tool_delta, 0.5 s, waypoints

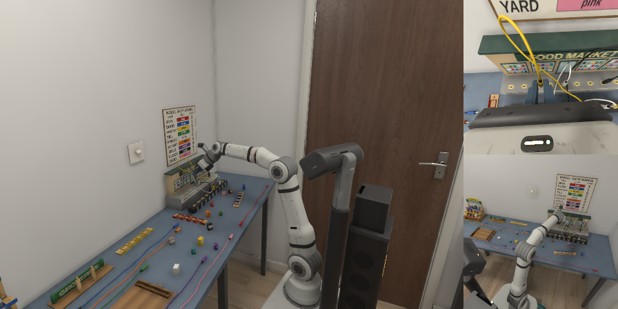R -207 451 1226, -64 71 29, 37 -5 93, 10. Base. Camera 622, 0 27 96, 100 1 0

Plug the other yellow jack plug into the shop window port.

R476487549503503505490 B500500500
